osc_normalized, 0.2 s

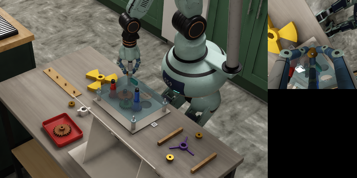R 256 -60 68, 0 0 -100, -42 91 1, 21, tips 0 -19 146, 17 8 145, -15 9 145. Base. Camera 1171 1030 1115, -51 -59 -63, -77 64 2

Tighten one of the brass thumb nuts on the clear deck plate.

[-0.004, 0.003, -0.005, -0.011, 0.007, -0.701, 0.91, 0.000, -0.002, -0.001, -0.003, 0.005, 0.005, -0.007, -0.003, 0.006, 0.000, 0.000, 0.000]
